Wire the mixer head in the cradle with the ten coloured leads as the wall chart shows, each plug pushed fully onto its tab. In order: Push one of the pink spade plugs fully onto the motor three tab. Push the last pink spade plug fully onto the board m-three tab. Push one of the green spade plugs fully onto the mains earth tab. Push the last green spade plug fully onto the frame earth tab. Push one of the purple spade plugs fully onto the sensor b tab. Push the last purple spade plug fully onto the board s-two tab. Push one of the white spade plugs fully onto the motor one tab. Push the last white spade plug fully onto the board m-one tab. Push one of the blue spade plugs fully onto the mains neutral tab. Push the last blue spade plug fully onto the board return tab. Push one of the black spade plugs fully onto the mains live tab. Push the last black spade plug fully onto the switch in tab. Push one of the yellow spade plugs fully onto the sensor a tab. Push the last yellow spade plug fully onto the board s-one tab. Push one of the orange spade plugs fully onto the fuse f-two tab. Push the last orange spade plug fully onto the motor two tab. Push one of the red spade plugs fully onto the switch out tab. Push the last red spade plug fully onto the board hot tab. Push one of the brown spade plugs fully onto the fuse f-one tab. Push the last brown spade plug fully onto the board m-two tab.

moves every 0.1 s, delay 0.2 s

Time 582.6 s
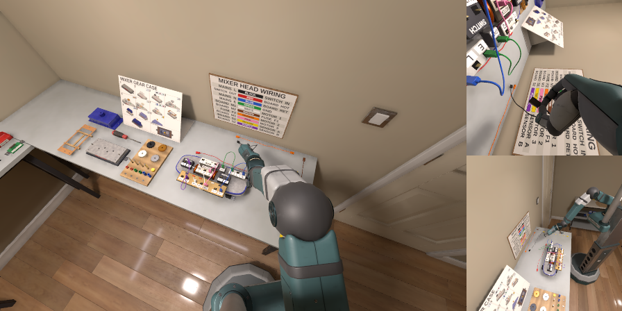C558 R524684372543563565426483565000t518539607i519550608m506545562e531579273 E582558

R476505480512487480500t504526479i506477478
R480506482511490484500t503523483i505479482m500500499
R484506485509492487500t502520486i504482485
R489508489506495491500t502516489i504485488
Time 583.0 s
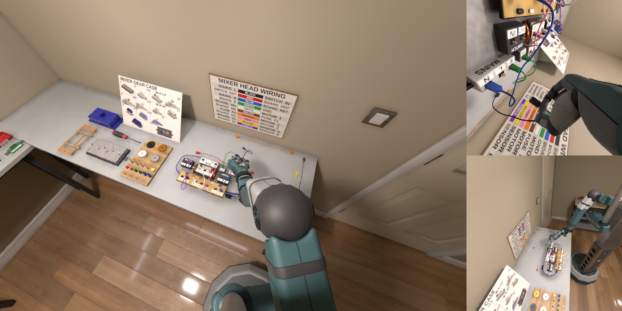C558 R514685363543535583412499547000t518539607i519550608m506545562e525581273 E582558

R494507493504497495500t501515491i503486490
R497505496
Ri503486489m500500501
R500500500500500500500
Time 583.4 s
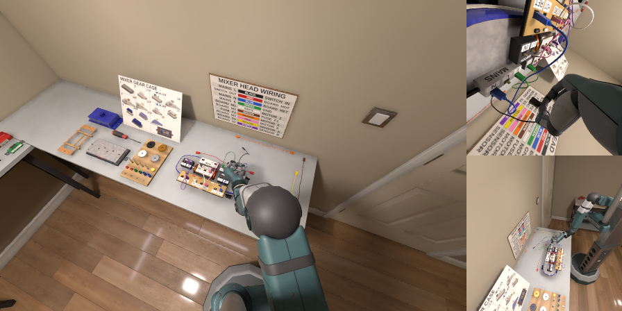C558 R510688359541523588409506541000t518538607i519550609m506545562e521586274 E582558

hold
hold
hold
hold
